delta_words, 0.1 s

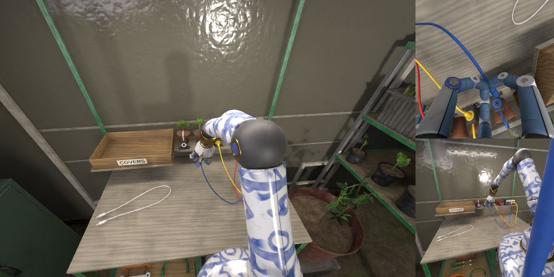R -31 581 567, -18 95 27, -65 -32 69, 0, tips 0 0 131, 10 8 131, -8 5 131. Base. Camera 795, 0 62 79, 100 0 0

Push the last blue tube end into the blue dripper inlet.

R right 9 down 18 away 29 tipaway 1 cw 2 open 23t500520479i474482472m526485471 B500500500
